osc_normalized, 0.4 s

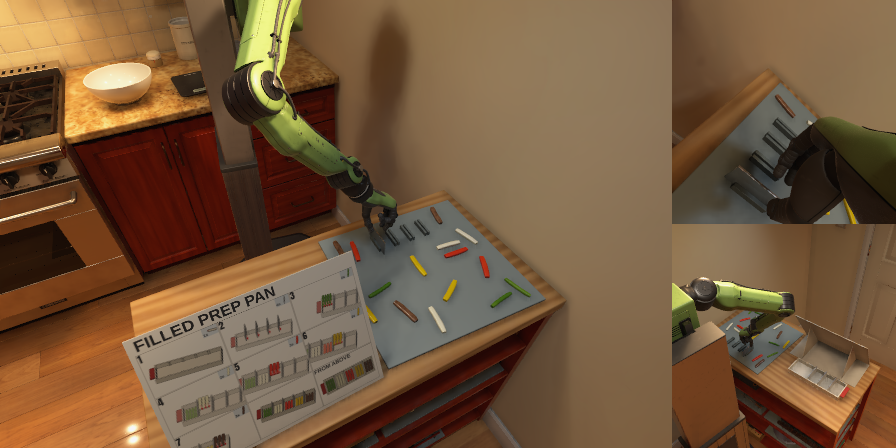R 215 -446 86, -3 -15 -99, 99 14 -5, 23, tips 15 28 125, 24 65 126, 6 66 126, -10 40 66. Base. Camera -100 -1145 830, 20 69 -69, 96 -28 -1

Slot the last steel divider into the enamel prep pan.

[0.027, 0.023, -0.148, -0.078, -0.076, -0.029, 0.51, 0.000, 0.000, 0.000, 0.000, 0.000, 0.000, 0.000, 0.000, 0.000, 0.000, 0.000, 0.000, 0.000, 0.000, 0.000]
